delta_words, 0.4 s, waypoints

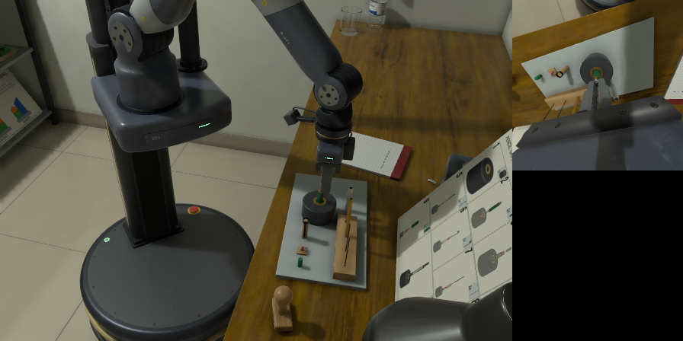R 148 620 753, 0 100 0, 19 0 98, 6. Base. Camera 716, 1 61 79, 100 -1 0

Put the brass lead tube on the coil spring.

R up 2 open 11 B500500500
